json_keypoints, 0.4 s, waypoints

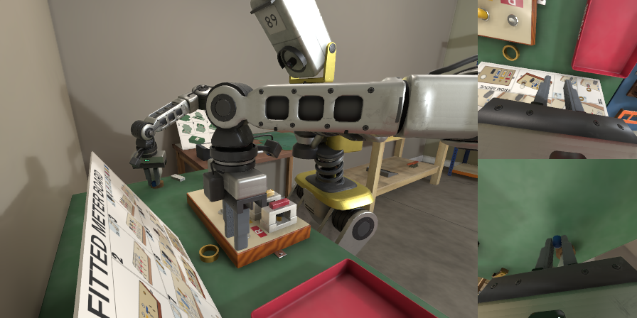R 551 -207 847, -3 -20 -98, 98 -18 0, 17. L 379 351 951, 0 0 -100, -18 98 0, 27. Base. Camera 462 669 1183, -26 -92 -29, -96 28 -2
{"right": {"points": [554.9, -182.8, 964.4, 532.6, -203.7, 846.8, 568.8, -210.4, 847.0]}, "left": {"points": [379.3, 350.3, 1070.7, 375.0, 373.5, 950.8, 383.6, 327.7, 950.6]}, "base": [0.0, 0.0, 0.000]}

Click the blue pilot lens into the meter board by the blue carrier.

{"right": {"points": [475.6, -66.2, 1012.7, 462.0, -89.6, 895.3, 481.8, -92.7, 895.3]}, "left": {"points": [379.3, 350.6, 1070.6, 375.0, 373.8, 950.7, 383.5, 327.9, 950.6]}, "base": [-0.2, -0.1, 0.000]}
